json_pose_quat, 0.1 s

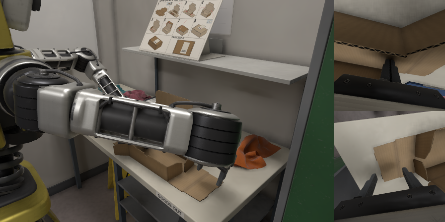R 474 -284 61, 9 24 -97, -7 97 24, 70. L 469 56 18, 44 2 -90, -4 100 0, 2. Base. Camera -51 -666 550, 61 69 -39, 75 -66 0
{"right": {"position": [0.474, -0.284, 0.061], "rotation": [0.048, -0.030, 0.991, 0.121], "gripper": 0.070}, "left": {"position": [0.469, 0.056, 0.018], "rotation": [0.224, -0.018, 0.974, 0.004], "gripper": 0.002}, "base": [0.000, 0.000, 0.000]}

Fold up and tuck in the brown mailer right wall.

{"right": {"position": [0.475, -0.285, 0.044], "rotation": [0.048, -0.029, 0.991, 0.119]}, "left": {"position": [0.469, 0.057, 0.011], "rotation": [0.220, -0.022, 0.975, -0.014], "gripper": 0.000}}
